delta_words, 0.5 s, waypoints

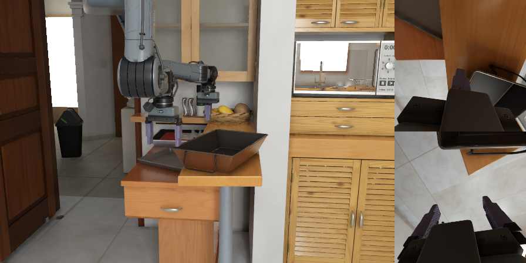R -114 295 1258, 0 100 1, 95 0 -31, 94. L 52 296 1755, 0 100 0, 95 0 -31, 0. Base. Camera 597, 0 20 98, 100 0 0

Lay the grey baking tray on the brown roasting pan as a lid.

R near 1 L near 1 open 1 B436491561
